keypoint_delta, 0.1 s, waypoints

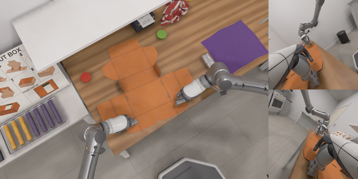R 206 1124 315, -30 94 -15, -84 -33 -43, 23, tips 15 23 122, 17 78 123, 7 47 80, -11 44 71. L -58 1123 195, 31 94 14, -86 34 -39, 22, tips 15 -24 122, 17 -77 124, 7 -47 80, -11 -43 71. Base. Camera 1136, -3 95 32, 100 3 0

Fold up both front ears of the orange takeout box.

R497501496495498500501500507t500500500i500500500m500500500r500500500 L506503504504498502497501498t500500501i500500500m500500499 B500501500
